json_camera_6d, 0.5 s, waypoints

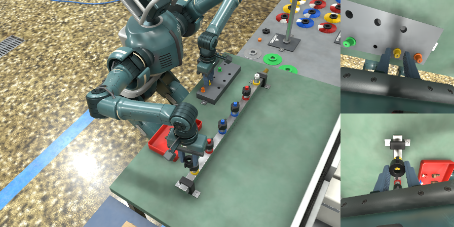R 60 147 983, 11 66 74, -93 -21 32, 31. L 169 -144 1365, 11 65 75, -54 67 -50, 28. Base. Camera 986, -11 -66 -74
{"right": {"position": [0.060, 0.147, 0.983], "rotation": [-0.364, 0.720, -0.590, -0.925, -0.205, 0.319], "gripper": 0.031}, "left": {"position": [0.169, -0.144, 1.365], "rotation": [0.831, 0.350, -0.432, -0.545, 0.670, -0.504], "gripper": 0.028}, "base": [0.000, 0.000, 0.000]}

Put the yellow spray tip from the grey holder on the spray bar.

{"right": {"position": [0.060, 0.147, 0.983], "rotation": [-0.364, 0.720, -0.590, -0.925, -0.206, 0.319], "gripper": 0.000}, "left": {"position": [0.169, -0.143, 1.367], "rotation": [0.832, 0.349, -0.432, -0.543, 0.671, -0.505], "gripper": 0.009}, "base": [0.000, 0.000, 0.000]}
